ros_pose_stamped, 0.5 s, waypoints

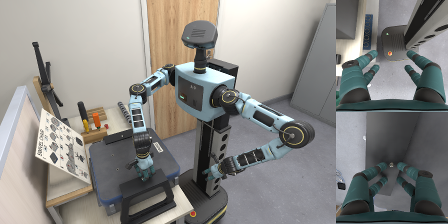R 470 101 886, 0 0 -100, 9 -100 0, 20, tips 19 -18 131, 19 19 131, -19 18 131, -19 -18 131. L 132 227 781, -8 -55 -83, -99 14 0, 60, tips 19 38 131, 19 -38 131, -19 -38 131, -19 38 131. Base. Camera 737 689 1635, -49 -70 -52, -81 58 -2
right_pose: {position: {x: 0.4705, y: 0.1010, z: 0.8864}, orientation: {x: 0.999, y: 0.046, z: 0.002, w: 0.000}}
right_gripper: {position: 0.0202}
right_thumb: {thumb_x: 0.0187, thumb_y: -0.0178, thumb_z: 0.1307}
right_index: {index_x: 0.0186, index_y: 0.0186, index_z: 0.1307}
right_middle: {middle_x: -0.0186, middle_y: 0.0182, middle_z: 0.1312}
right_ring: {ring_x: -0.0186, ring_y: -0.0179, ring_z: 0.1313}
left_pose: {position: {x: 0.1320, y: 0.2268, z: 0.7809}, orientation: {x: 0.627, y: -0.722, z: 0.190, w: 0.220}}
left_gripper: {position: 0.0595}
left_thumb: {thumb_x: 0.0186, thumb_y: 0.0381, thumb_z: 0.1310}
left_index: {index_x: 0.0186, index_y: -0.0376, index_z: 0.1312}
left_middle: {middle_x: -0.0186, middle_y: -0.0376, middle_z: 0.1312}
left_ring: {ring_x: -0.0186, ring_y: 0.0379, ring_z: 0.1309}
base: {forward: 0.0000, left: 0.0000, turn_left: 0.000}

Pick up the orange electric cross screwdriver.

right_pose: {position: {x: 0.4741, y: 0.0721, z: 0.9331}, orientation: {x: 0.990, y: 0.135, z: 0.051, w: -0.008}}
right_thumb: {thumb_x: 0.0187, thumb_y: -0.0178, thumb_z: 0.1306}
right_index: {index_x: 0.0186, index_y: 0.0187, index_z: 0.1307}
right_middle: {middle_x: -0.0186, middle_y: 0.0184, middle_z: 0.1313}
right_ring: {ring_x: -0.0186, ring_y: -0.0177, ring_z: 0.1314}
left_pose: {position: {x: 0.1321, y: 0.2269, z: 0.7809}, orientation: {x: 0.628, y: -0.722, z: 0.189, w: 0.220}}
left_gripper: {position: 0.0600}
left_thumb: {thumb_x: 0.0186, thumb_y: 0.0383, thumb_z: 0.1310}
left_index: {index_x: 0.0186, index_y: -0.0382, index_z: 0.1312}
left_middle: {middle_x: -0.0186, middle_y: -0.0382, middle_z: 0.1312}
left_ring: {ring_x: -0.0186, ring_y: 0.0384, ring_z: 0.1310}
base: {forward: 0.0000, left: 0.0001, turn_left: 0.000}
